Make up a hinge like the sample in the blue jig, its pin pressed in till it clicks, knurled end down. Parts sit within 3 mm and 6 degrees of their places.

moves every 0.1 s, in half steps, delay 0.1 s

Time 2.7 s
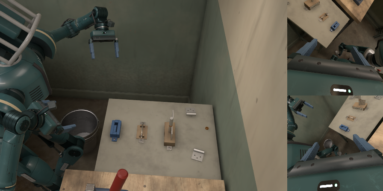C546 R430713434542563566567528431110e387740359 L458732541515567427409479463110e402742615

hold
R500496500 L500496500
R500482500e500482500 L500484500e500482500
R500466500e500466500 L500466500e498466500
R500454500e500452500 L500452500e500454500
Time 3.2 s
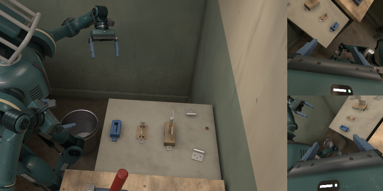C546 R430711433542563566567528431110e387738359 L458730541514567427409479463110e402741615

R500446500e499444496 L500446500e504450501
R500448500e499446496 L500448500e504452501
R500454500e498452498 L500454500e502456500
R500460500e500460500 L500460500e500460500
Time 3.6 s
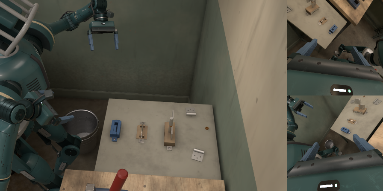C546 R430700434542563566567528431110e386727358 L458719541515567427409479463110e403731615

R500460500e502462500 L500460500e500460500
R500462500e502464502 L500462500e498462500
R500472500e501476506 L500472500e494466499
R500486500e501490506 L500486500e494480499
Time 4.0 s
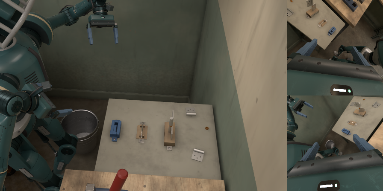C546 R430692433542563566567528431110e386719358 L458711541515567427409479463110e403722615

hold
hold
hold
hold
hold
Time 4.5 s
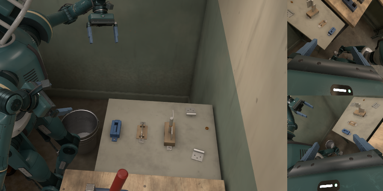C546 R430691433542563566567528431110e386718359 L458710541515567427409479463110e402720615

B504499492
B512498478
B521497462
B530496448
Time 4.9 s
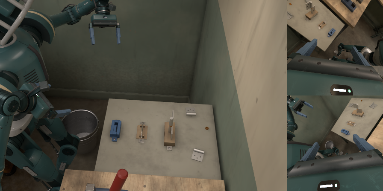C546 R430691430545563564564528428110e385718358 L463710537512567427408480467110e407720614

B535494437
B539493430
B538493430
B536494434
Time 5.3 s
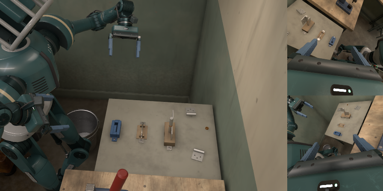C546 R433691414556563555549528418110e375718352 L485710513498567426403479484110e442720600

B532494442
B526495452
B517497467
B508499484
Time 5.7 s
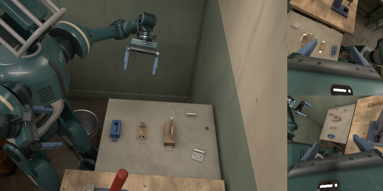C546 R433691400564563545536528411110e365718348 L500710489486567427402479500110e474720581

hold
hold
hold
hold
